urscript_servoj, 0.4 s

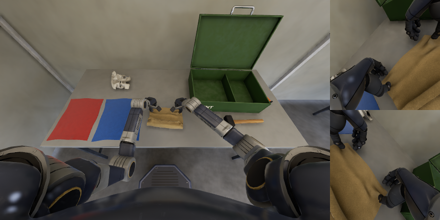R joints 40 39 -84 79 21 -50 29, 548 -99 25, 2 1 -100, 96 29 2, 35, tips 15 24 124, 21 72 125, 4 74 125, -13 74 122, -28 76 109. L joints -21 18 13 77 3 -57 -11, 554 88 24, 2 -1 -100, -95 30 -2, 25, tips 16 -31 123, 21 -68 125, 4 -73 125, -13 -74 122, -28 -76 109. Torso joints 637. Base. Head 0 57. Camera 104 0 704, 54 0 -84, 0 -100 0
servoj([0.6946, 0.6752, -1.4661, 1.3745, 0.3713, -0.8727, 0.4999]) # right
rq_move(163) # right
set_thumb([0.015, 0.024, 0.124]) # right
set_index([0.021, 0.072, 0.125]) # right
set_middle([0.004, 0.074, 0.125]) # right
set_ring([-0.013, 0.074, 0.122]) # right
set_little([-0.028, 0.076, 0.109]) # right
servoj([-0.3635, 0.3173, 0.2257, 1.3422, 0.0479, -0.9923, -0.1920]) # left
rq_move(190) # left
set_thumb([0.016, -0.031, 0.123]) # left
set_index([0.021, -0.068, 0.125]) # left
set_middle([0.004, -0.073, 0.125]) # left
set_ring([-0.013, -0.074, 0.122]) # left
set_little([-0.028, -0.076, 0.109]) # left
set_torso([0.637])
set_base([0.000, 0.000, 0.0000])
set_head([0.0000, 0.9959])

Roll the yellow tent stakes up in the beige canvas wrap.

servoj([0.7008, 0.6735, -1.4730, 1.3768, 0.3631, -0.8659, 0.5048]) # right
rq_move(150) # right
set_thumb([0.015, 0.020, 0.124]) # right
set_index([0.021, 0.074, 0.125]) # right
set_middle([0.004, 0.075, 0.125]) # right
set_little([-0.028, 0.077, 0.109]) # right
servoj([-0.3645, 0.3161, 0.2255, 1.3413, 0.0472, -0.9904, -0.1908]) # left
rq_move(146) # left
set_thumb([0.015, -0.018, 0.124]) # left
set_index([0.021, -0.076, 0.126]) # left
set_middle([0.004, -0.076, 0.125]) # left
set_ring([-0.013, -0.076, 0.122]) # left
set_little([-0.028, -0.078, 0.109]) # left
set_base([0.000, 0.000, 0.0001])
set_head([0.0030, 0.9943])
